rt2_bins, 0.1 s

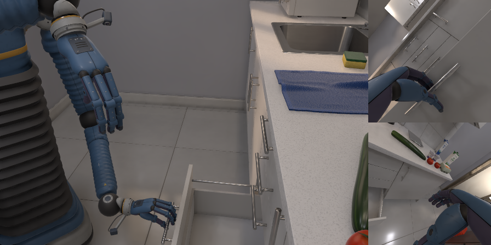R 808 129 995, 0 0 -100, 100 0 0, 116, tips 15 -27 139, 23 111 142, 6 111 142, -11 111 137. L 658 375 374, 56 56 -61, -43 -43 -79, 32, tips 15 -17 144, 23 -64 142, 6 -65 142, -11 -66 137. Camera 1364 -67 1293, -70 51 -50, 59 80 0

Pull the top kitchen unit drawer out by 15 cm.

0 128 128 128 128 128 128 0 128 128 128 128 128 128 128 128 128 128 128 128 124 124 140 128 128 128 184 128 128 128 128 128 128 128 128 128 128 128 128
